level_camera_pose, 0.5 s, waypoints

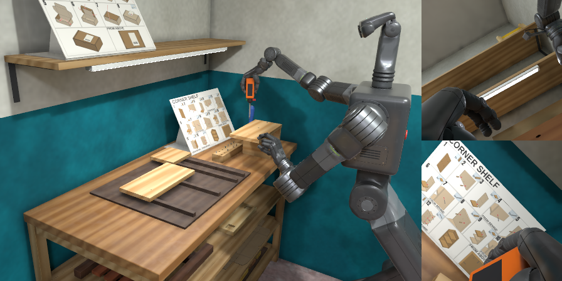R 218 388 1877, 2 100 0, -91 2 41, 36, tips 5 21 123, 22 70 125, 5 75 126, -13 69 122, -28 69 109. L 244 548 1533, -76 -2 65, -1 100 1, 26, tips 15 -26 124, 24 -67 125, 6 -67 125, -10 -41 66, -21 -39 60. Base. Camera 689, 1 34 94, 100 -3 0
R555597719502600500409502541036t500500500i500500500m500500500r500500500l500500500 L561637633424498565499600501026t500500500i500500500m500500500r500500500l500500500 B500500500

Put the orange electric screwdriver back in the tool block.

R554612727503600500412502547020t502525493i498485495m499490497r501497499 Lt500500499
